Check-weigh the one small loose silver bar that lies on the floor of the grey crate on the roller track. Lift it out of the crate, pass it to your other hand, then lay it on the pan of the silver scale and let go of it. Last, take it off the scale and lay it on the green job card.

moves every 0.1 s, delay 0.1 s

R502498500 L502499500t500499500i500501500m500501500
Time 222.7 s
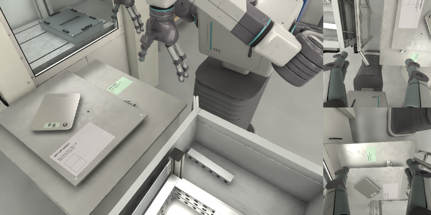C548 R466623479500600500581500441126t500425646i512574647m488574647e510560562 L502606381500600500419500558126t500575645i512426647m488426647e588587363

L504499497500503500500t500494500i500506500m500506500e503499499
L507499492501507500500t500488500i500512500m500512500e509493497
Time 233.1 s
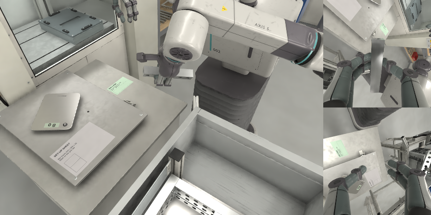C548 R471601448527591469561459432048t500467645i512532646m488532646e486567555 L498610385476576560496437578018t500517644i512483646m488482646e607584354

R504492492497502498500 L474499542512486501500e488515499
R503493492497501498500 L473500541512486501500e487512501
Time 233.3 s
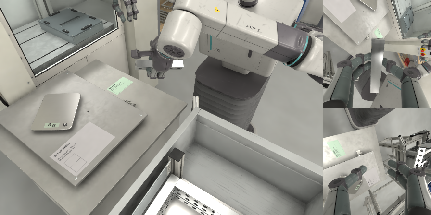C548 R472600447528590467559456432048t500467645i512532646m488532646e486566554 L492609394470571564488431571018t500517644i512483646m488482646e604586353

R503493493498501498500 L472500542512486501500e485504505
R503494494498502498500 L472500542512486500500e486499507
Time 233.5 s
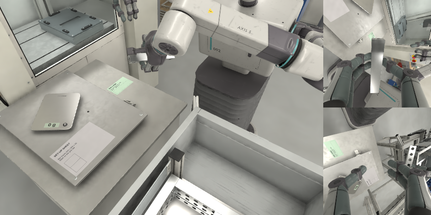C548 R472598445529589465558454433048t500467645i512532646m488532646e485566553 L486609403463565566481425563018t500517644i512483646m488482646e601587354

R503495495498502498500 L474499540512487501500e487499507
R503494496 L477498536511488501500e486499508
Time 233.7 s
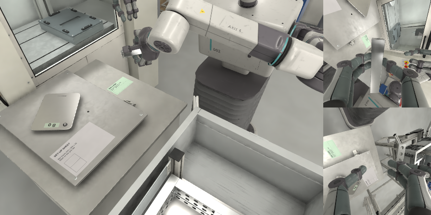C548 R472598443530588463556453432048t500467645i512532646m488532646e485566553 L479610412457559568475420554018t500517644i512483646m488482646e599586356

R503495497499500499500 L481499530509489501500e488497508
R503496497499500499500 L487499522506492501500e490495508
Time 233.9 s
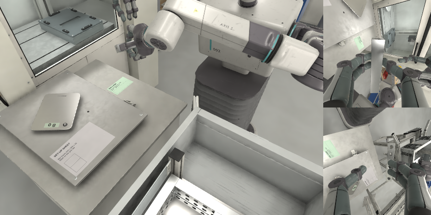C548 R472597442531588463556452432048t500467645i512532646m488532646e485565552 L474610420451554568471416545018t500517644i512483646m488482646e596585358

R502497497499501499500 L491500514504495501500e492499505
L496499507502497500500
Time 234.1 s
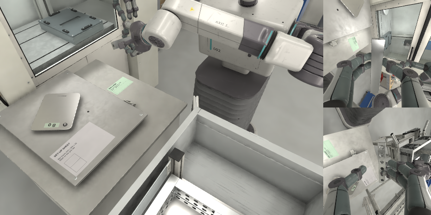C548 R473596442532587462555451433048t500467645i512532646m488532646e485566552 L471610424447551568469414541018t500517644i512483646m488482646e595585359

hold
hold
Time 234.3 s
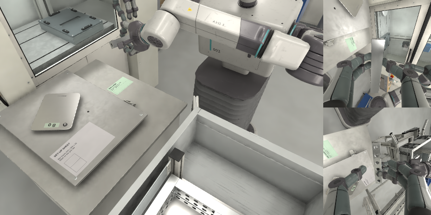C548 R472596441532587461554450432048t500467645i512532646m488532646e485566552 L470610425446551567468414539018t500517644i512483646m488482646e595584359

hold
hold
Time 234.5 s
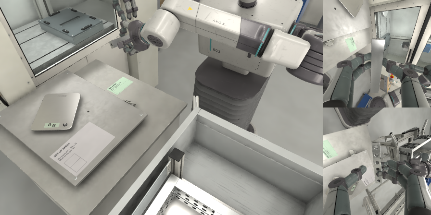C548 R473596441531587461554450432048t500467645i512532646m488532646e485566552 L470610425446551567468414539018t500517644i512483646m488482646e595584359

hold
R502498500
